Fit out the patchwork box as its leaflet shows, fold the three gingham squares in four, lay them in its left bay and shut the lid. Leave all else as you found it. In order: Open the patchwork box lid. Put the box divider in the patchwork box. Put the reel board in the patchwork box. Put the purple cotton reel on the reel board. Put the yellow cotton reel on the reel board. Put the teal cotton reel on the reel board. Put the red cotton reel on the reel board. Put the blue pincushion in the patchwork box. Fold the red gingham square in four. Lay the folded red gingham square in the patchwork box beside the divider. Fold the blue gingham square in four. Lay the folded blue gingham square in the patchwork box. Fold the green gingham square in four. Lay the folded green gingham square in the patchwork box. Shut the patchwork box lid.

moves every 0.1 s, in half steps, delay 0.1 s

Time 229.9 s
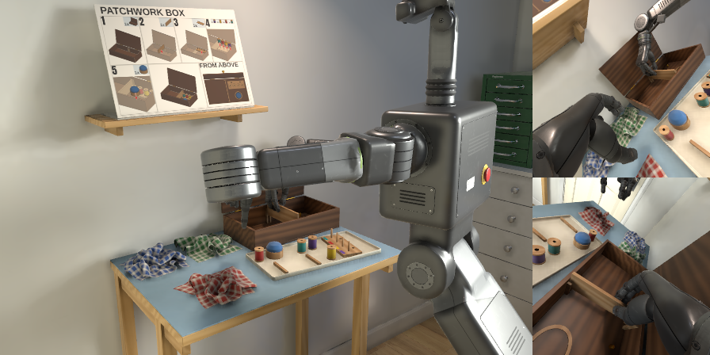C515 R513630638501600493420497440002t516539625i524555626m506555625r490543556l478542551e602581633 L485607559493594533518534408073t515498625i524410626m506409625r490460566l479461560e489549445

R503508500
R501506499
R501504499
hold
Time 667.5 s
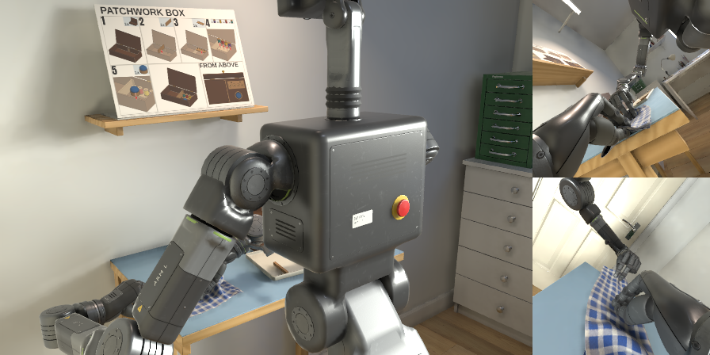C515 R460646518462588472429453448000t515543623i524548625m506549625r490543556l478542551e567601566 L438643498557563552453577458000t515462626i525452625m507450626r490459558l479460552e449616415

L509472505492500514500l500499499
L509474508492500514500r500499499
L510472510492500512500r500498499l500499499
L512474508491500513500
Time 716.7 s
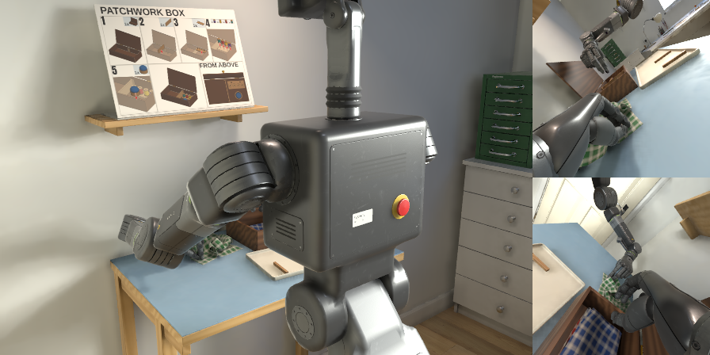C515 R495619606471595492424472441023t515528625i523565625m506565626r490540566l478539559e587576582 L450646576538588527428547449000t515455623i524449626m506450625r490458557l478458552e446598487

L491500469l500500499
L489500468
L489500468
L489500468
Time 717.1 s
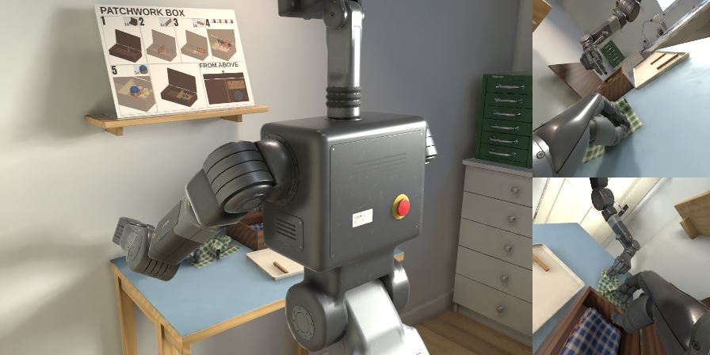C515 R495619606471595492424472441023t515528625i523565625m506565626r490540566l478539559e587576582 L448646570538588527428547449000t515455623i524449626m506450625r490457556l478458551e444602480

L491500469
L491500469
L492500468
L489498468
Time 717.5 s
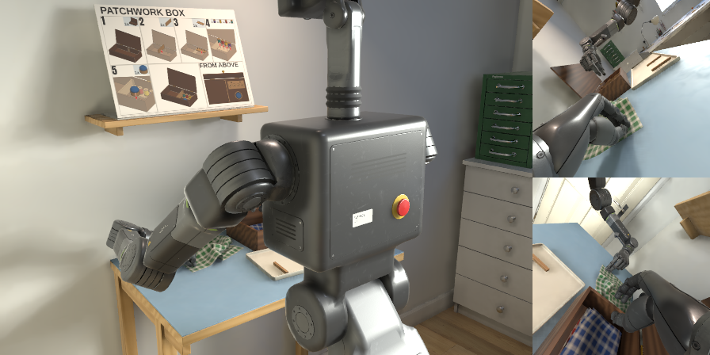C515 R495619606471595492424472441023t515528625i523565625m506565626r490540566l478539559e587576582 L446646565538588527428547448000t515454623i524449626m506450625r490457556l478458551e442605474

L491498469
L491498469500498500500
L492500471
L491498469
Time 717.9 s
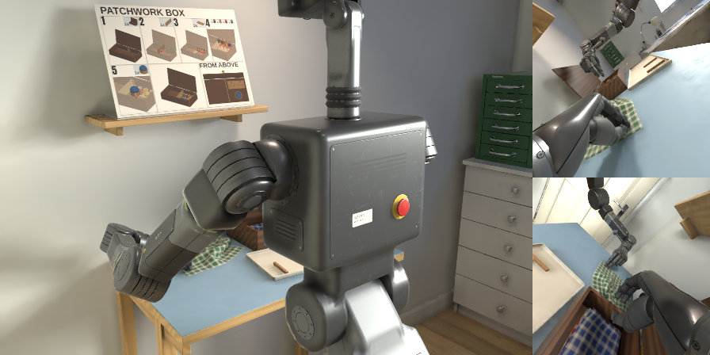C515 R495619606471595492424472441023t515528625i523565625m506565626r490540566l478539559e587576582 L444646558538588528429547448000t515455623i524449626m506450625r490457556l478458551e440607468

L491498469
L491498469e501510476
L492500471500498500500
L492498471
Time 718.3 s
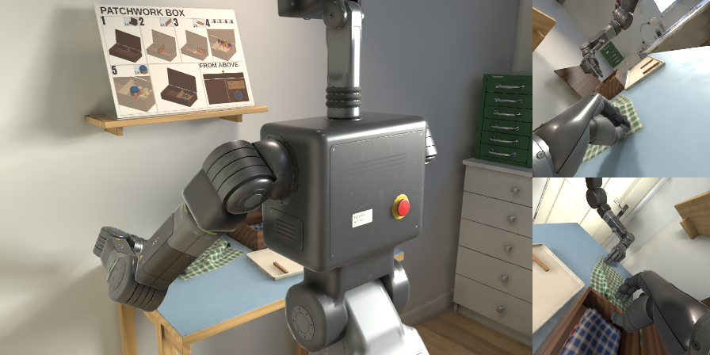C515 R495619606471595492424472441023t515528625i523565625m506565626r490540566l478539559e587576582 L442646552538588528429547448000t515455623i524449626m506450625r490457556l478458551e440609462

L491498469
L491498469
L491498469
L492498471
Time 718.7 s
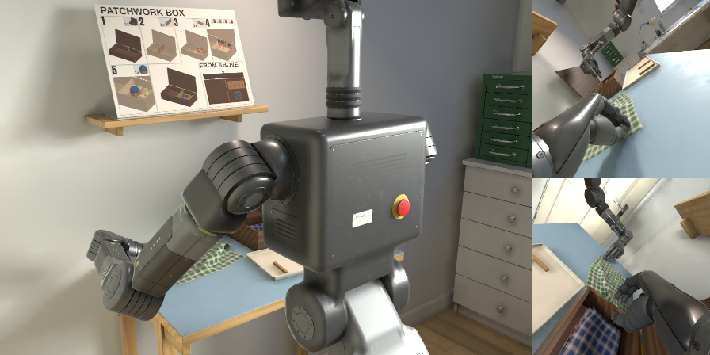C515 R495619606471595492424472441023t515528625i523565625m506565626r490540566l478539559e587576582 L440646545537589528429546447000t515455623i524449626m506450625r490457556l478458551e439610456

L491498472500498500500
L492500471
L492498471
L492498473
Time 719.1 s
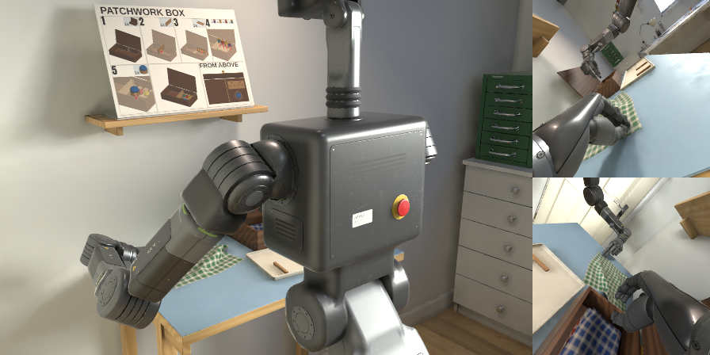C515 R495619606471595492424472441023t515528625i523565625m506565626r490540566l478539559e587576582 L438646540537589528430546446000t515455623i524449626m506450625r490457556l478458551e438611450

L494498478
L495500479500498500500
L495500482
L497498486
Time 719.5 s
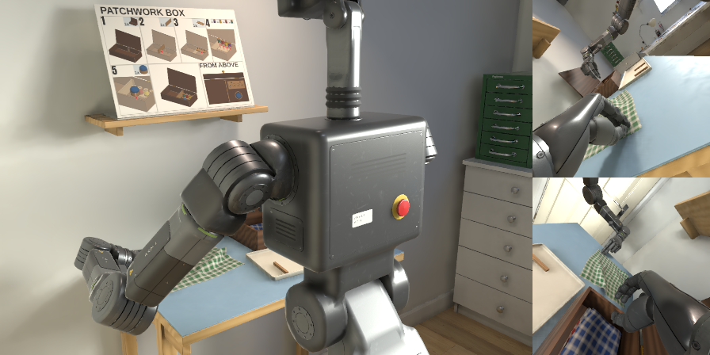C515 R495619606471595492424472441023t515528625i523565625m506565626r490540566l478539559e587576582 L437646535537589529430546446000t515454623i524449626m506450625r490457556l478458551e437611445

L498498490
L500498494
L500498497
hold
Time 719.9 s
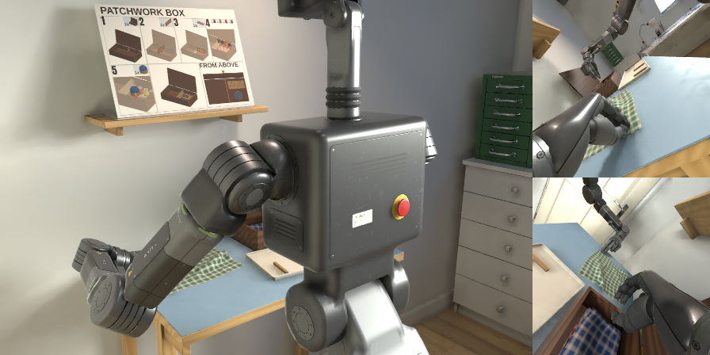C515 R495619606471595492424472441023t515528625i523565625m506565626r490540566l478539559e587576582 L436646533537589529430546446000t515455623i524449626m506450625r490457556l478458551e437611443

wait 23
Rt500502500m500499500
R498498496t500506500i500495500m500494500
R495498490500500497500t500506500
R491498483t500506500i500495500m500494500
R487498479500500497500t500506500i500495500m500494500
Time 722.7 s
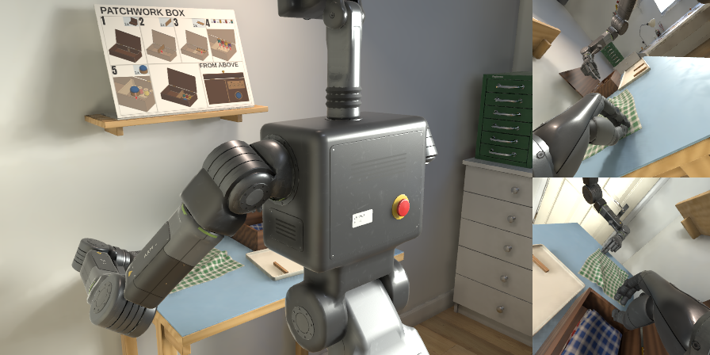C515 R494619605472596492424473441013t515533625i523561625m506560626r490540566l478539559e586576582 L436646534537589529430546446000t515455623i524449626m506450625r490457556l478458551e437611443

R482500472498500496500t500505500i500495500m500494500
R478500465498500493500t500506500i500495500m500494500e489494503
R475500463498500493500t500506500i500495500m500495500e489492503
R473500461500500494500i500495500
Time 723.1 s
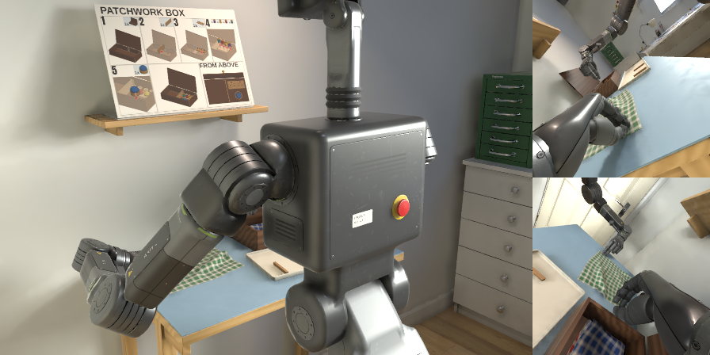C515 R490619599476597491423476441000t515540625i524556626m506553626r490540566l478539559e585576582 L436646533537589529430546446000t515455623i524449626m506450625r490457556l478458551e437611443

R475504463500500494500t500504499i500499500m500498499 L503498500
R476504464498500493500t501509496i499496498m500495497r500500498l500501499
R478506465498502493500t501513495i499495497m500493496r500500497l501500497
R479506467500502494500t500507498i499497499m500496498r500500497l501501497
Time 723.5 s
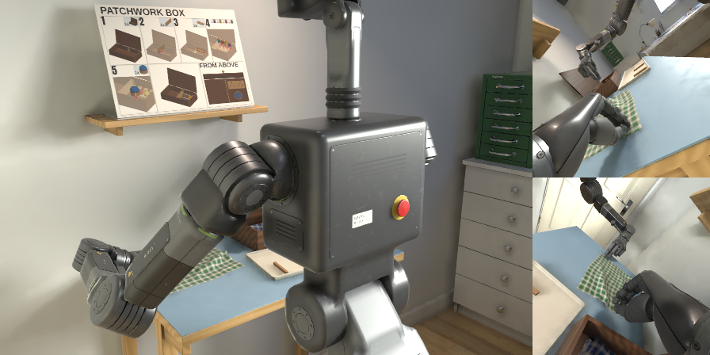C515 R484620591481598490422479442000t515543624i523553625m506551625r490540565l478539559e582576582 L436646534537589529430546446000t515455623i524449626m506450625r490457556l478458551e437611443

R481506468500500494500t500504499i500499500m499497499r500500497
R482508469498500493500r500500497l500500498
R483512468500500494500l500501498
R483516468r500501498
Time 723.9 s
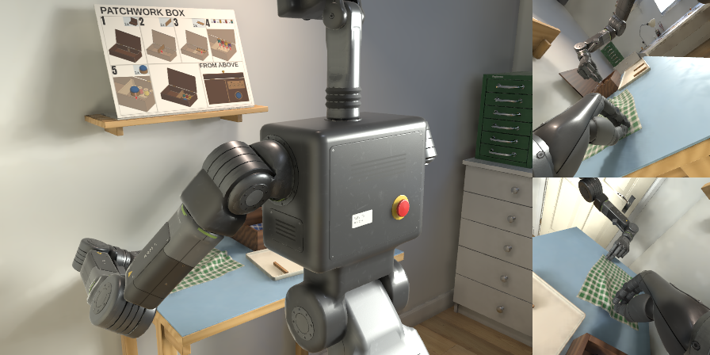C515 R481622585485598490420482442000t515544624i524553625m506551626r490540562l479540556e578577582 L436646534537589529430546446000t515455623i524449626m506450625r490457556l478458551e437611443

R485522467501500499500
R486528468501500499500
R488534469501500499500e489510495
R489538473501500499500
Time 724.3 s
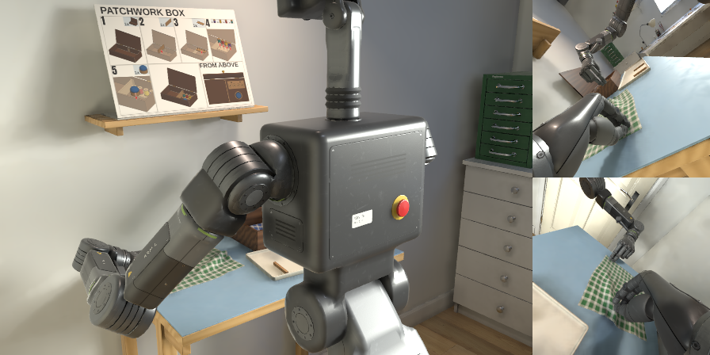C515 R477628578487599490420484442000t515544624i524553625m506551626r490541560l479541554e575579581 L436646534537589529430546446000t515455623i524449626m506450625r490457556l478458551e437611443

R492538479501500499500
R494538483501500499500
R495536490 L500496500
R498534496 L500492500
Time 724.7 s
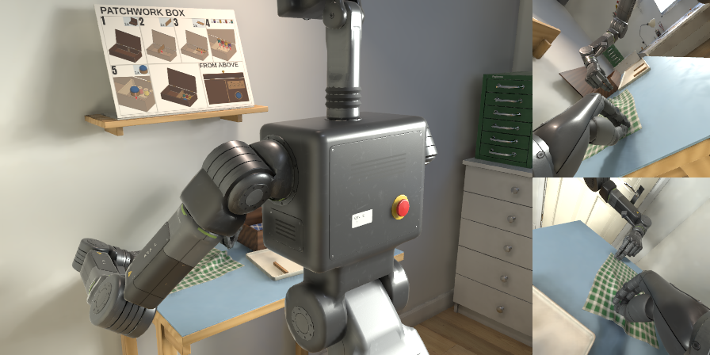C515 R475637574489599491420486442000t515544624i524553625m506551626r490541560l479541554e573582580 L436646534537589529430547446000t515455623i524449626m506450625r490457556l478458551e437611443

R501528499 L500486500
R501522499 L501484501
R501516499 L499488504
R501510499 L496494507
